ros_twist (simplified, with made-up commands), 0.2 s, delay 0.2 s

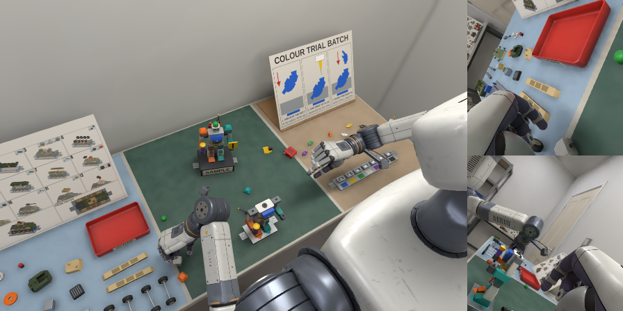R 386 -200 152, 6 71 -70, 6 70 71, 19, tips 15 23 124, 15 71 126, 7 43 74, -10 41 66, -21 39 59. L 393 276 51, -23 12 -96, -44 -90 -1, 32, tips 15 -14 124, 15 -80 125, 7 -44 74, -10 -40 66, -21 -39 59. Base. Camera 40 340 960, 51 -34 -79, -50 -87 5

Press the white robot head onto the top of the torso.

right_twist: {linear: {x: 0.000, y: 0.000, z: 0.000}, angular: {x: 0.00, y: 0.00, z: 0.00}}
right_gripper: {position: 0.019}
right_thumb: {thumb_x: 0.000, thumb_y: 0.000, thumb_z: 0.000}
right_index: {index_x: 0.000, index_y: 0.000, index_z: 0.000}
right_middle: {middle_x: 0.000, middle_y: 0.000, middle_z: 0.000}
right_ring: {ring_x: 0.000, ring_y: 0.000, ring_z: 0.000}
right_little: {little_x: 0.000, little_y: 0.000, little_z: 0.000}
left_twist: {linear: {x: -0.001, y: 0.000, z: -0.046}, angular: {x: 0.00, y: 0.00, z: 0.00}}
left_gripper: {position: 0.023}
left_thumb: {thumb_x: 0.000, thumb_y: -0.009, thumb_z: 0.000}
left_index: {index_x: 0.000, index_y: 0.012, index_z: 0.000}
left_middle: {middle_x: 0.000, middle_y: 0.000, middle_z: 0.000}
left_ring: {ring_x: 0.000, ring_y: 0.000, ring_z: 0.000}
left_little: {little_x: 0.000, little_y: 0.000, little_z: 0.000}
cmd_vel: {linear: {x: 0.000, y: 0.000}, angular: {z: 0.00}}
